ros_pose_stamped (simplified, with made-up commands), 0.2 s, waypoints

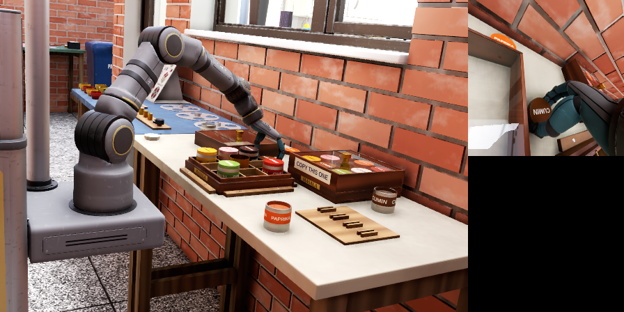R 571 133 815, 0 0 -100, 78 -63 0, 45, tips 13 11 104, 18 69 105, 4 68 105. Base. Camera -203 -1074 1175, 47 85 -25, 88 -46 9
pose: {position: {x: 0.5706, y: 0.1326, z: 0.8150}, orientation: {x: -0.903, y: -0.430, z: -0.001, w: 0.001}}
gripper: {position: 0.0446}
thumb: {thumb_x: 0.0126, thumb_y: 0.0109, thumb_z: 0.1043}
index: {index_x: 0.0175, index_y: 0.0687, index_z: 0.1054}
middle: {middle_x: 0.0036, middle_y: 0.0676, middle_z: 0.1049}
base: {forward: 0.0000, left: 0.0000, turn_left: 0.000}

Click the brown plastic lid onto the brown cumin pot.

pose: {position: {x: 0.5710, y: 0.1325, z: 0.8375}, orientation: {x: -0.903, y: -0.430, z: -0.001, w: 0.001}}
gripper: {position: 0.0296}
thumb: {thumb_x: 0.0146, thumb_y: 0.0389, thumb_z: 0.0983}
index: {index_x: 0.0175, index_y: 0.0497, index_z: 0.1024}
middle: {middle_x: 0.0036, middle_y: 0.0576, middle_z: 0.1029}
base: {forward: 0.0000, left: -0.0001, turn_left: 0.000}
